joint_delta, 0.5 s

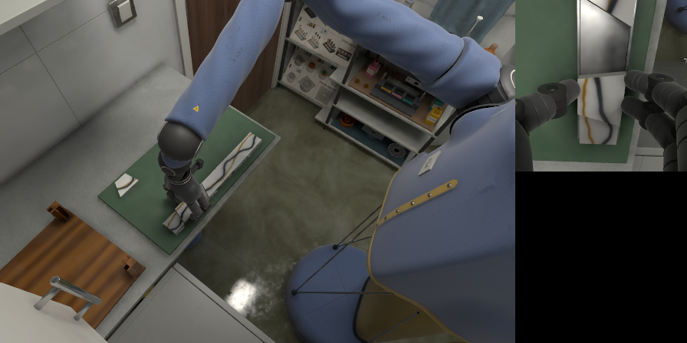R joints 108 -2 -116 95 -62 16 17, 687 197 46, -1 -1 -100, -98 18 1, 44, tips 0 -34 176, 15 33 178, -15 33 178. Torso joints 723. Base. Camera 388 507 985, 15 -47 -87, -90 -44 8

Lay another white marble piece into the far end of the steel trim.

R491496496495503493499485t500520494i500485496m500484496 B500500500
